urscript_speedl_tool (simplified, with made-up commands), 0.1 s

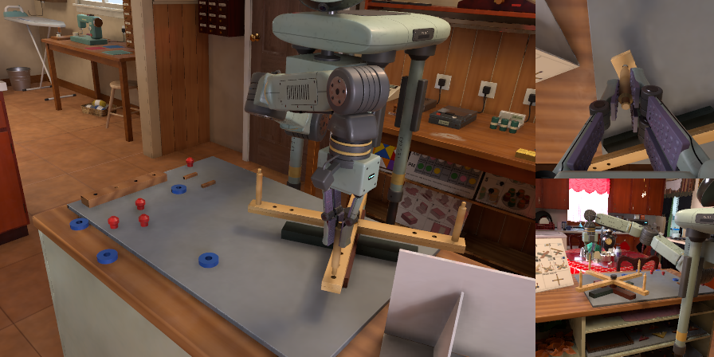R 136 387 642, 0 100 0, -75 0 66, 11. Base. Camera 556, 2 41 91, 100 -4 0

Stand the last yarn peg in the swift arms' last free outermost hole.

speedl(in_tool([-0.002, -0.003, 0.064, 0.00, 0.00, 0.00]), a=5)
rq_move(254)
set_base([0.000, 0.000, 0.00])
